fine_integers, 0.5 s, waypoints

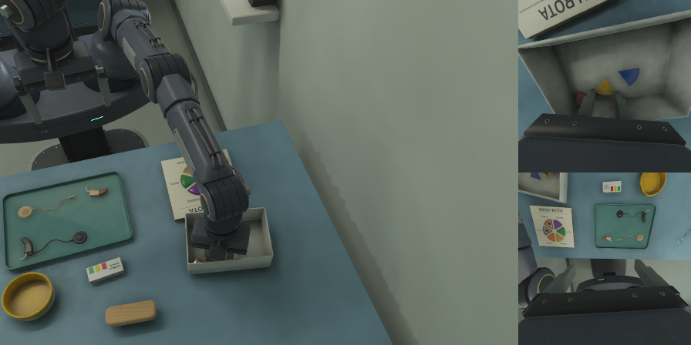R 446 15 291, 0 0 -100, 0 -100 0, 110. L 719 194 20, 8 -5 -100, 54 84 0, 33. Camera 1038 27 888, -46 33 -82, 44 89 11
44564,1465,29096,31404,-8,-30,11000,71890,19427,1994,8560,29287,-395,3278

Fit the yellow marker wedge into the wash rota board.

44548,1468,29100,31409,-8,-14,11000,70907,19476,9056,10229,28627,-593,2490
